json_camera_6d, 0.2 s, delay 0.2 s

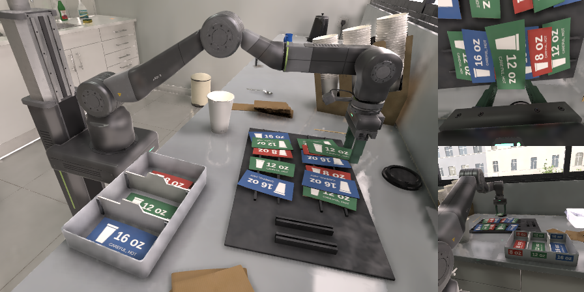R 357 14 675, 2 84 54, 21 -53 82, 62. Base. Camera 448, 4 -83 -55
{"arm": {"position": [0.357, 0.014, 0.675], "rotation": [-0.977, -0.095, 0.189, 0.210, -0.532, 0.820], "gripper": 0.062}, "base": [0.000, 0.000, 0.000]}

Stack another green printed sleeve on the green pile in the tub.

{"arm": {"position": [0.283, -0.005, 0.629], "rotation": [-0.971, -0.079, 0.226, 0.233, -0.525, 0.819], "gripper": 0.059}, "base": [0.000, 0.000, 0.000]}
